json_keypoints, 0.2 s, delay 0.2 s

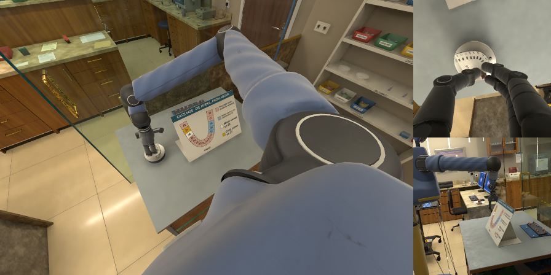R 676 -191 982, 5 5 -100, -87 49 -2, 3, tips 0 -13 176, 15 8 177, -15 16 178. Base. Head -45 52. Camera 111 -60 1727, 43 -43 -79, -71 -71 0
{"arm": {"points": [670.2, -196.9, 1102.1, 686.1, -196.8, 982.6, 666.1, -185.6, 982.1], "thumb": [0.0, -13.4, 176.3], "index": [15.2, 7.6, 177.1], "middle": [-15.2, 16.5, 178.0]}, "base": [0.0, 0.0, 0.000], "head": [-0.787, 0.906]}

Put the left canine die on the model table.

{"arm": {"points": [666.0, -200.4, 1092.0, 684.4, -197.2, 973.0, 666.7, -187.8, 972.2], "thumb": [0.0, -9.5, 174.8], "index": [15.2, 7.1, 177.2], "middle": [-15.2, 11.5, 176.1]}}
